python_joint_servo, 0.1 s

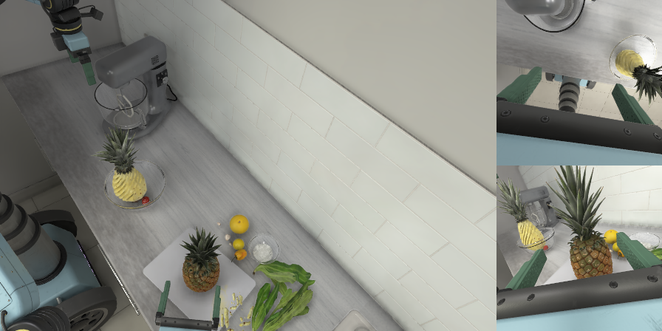R joints -2 65 25 44 -36 99 86, 345 -627 957, 67 74 -4, 74 -67 -2, 110. L joints 124 14 -93 84 -57 99 -107, 397 15 1164, 0 0 -100, 0 -100 0, 110. Torso joints 233. Camera 216 -851 1763, 46 43 -78, 77 -62 12
right.servo_j([-0.041, 1.128, 0.437, 0.760, -0.635, 1.735, 1.508])
right.gripper.move(0.110)
left.servo_j([2.170, 0.239, -1.615, 1.473, -0.997, 1.720, -1.876])
left.gripper.move(0.110)
torso.move(0.233)

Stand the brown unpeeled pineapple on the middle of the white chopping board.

finish()
